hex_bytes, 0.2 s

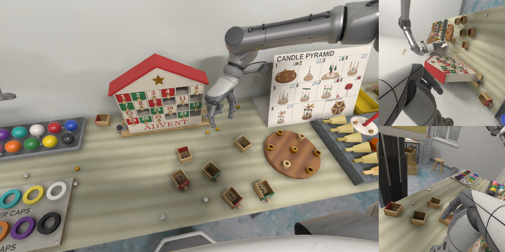R 114 494 398, 16 94 -30, -87 -1 -49, 38, tips 12 13 134, 16 88 136, 7 47 80, -11 43 71. L -478 319 328, -2 72 69, -100 3 -6, 34, tips 13 -16 134, 16 -85 136, 7 -47 80, -11 -43 71. Base. Camera 658, 0 80 60, 100 0 0

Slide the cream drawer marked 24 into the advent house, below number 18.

7727358F78389857AAA32800800800800800800800800800800800800800805804800800800AA9800800800800800800800800800800800800800800800
